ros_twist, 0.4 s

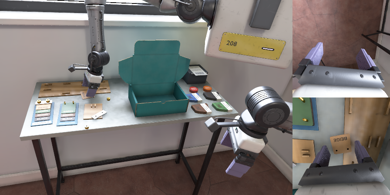R 90 -648 838, 8 -31 -95, -76 -64 15, 70. L 443 -37 963, 2 -16 -99, -100 -9 0, 94. Base. Camera 900 -199 1395, -82 -16 -54, -25 97 8

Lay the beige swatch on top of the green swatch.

right_twist: {linear: {x: -0.004, y: -0.003, z: -0.032}, angular: {x: 0.04, y: 0.03, z: -0.01}}
right_gripper: {position: 0.070}
left_twist: {linear: {x: 0.000, y: 0.000, z: 0.000}, angular: {x: 0.00, y: 0.00, z: 0.00}}
left_gripper: {position: 0.094}
cmd_vel: {linear: {x: 0.000, y: 0.000}, angular: {z: 0.000}}
